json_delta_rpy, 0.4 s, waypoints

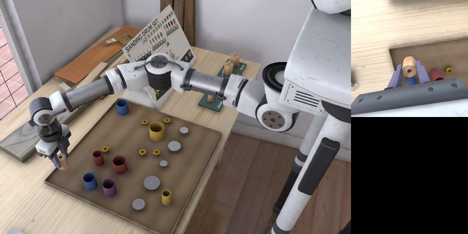R 840 288 84, 0 0 -100, 14 -99 0, 33. Base. Camera 195 713 952, 32 -63 -70, -89 -46 1

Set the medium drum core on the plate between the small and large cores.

{"arm": {"position": {"x": -56.9, "y": -137.8, "z": 47.2}, "rotation": {"roll": 0.1, "pitch": 0.4, "yaw": 0.1}, "grip": 0.22}}
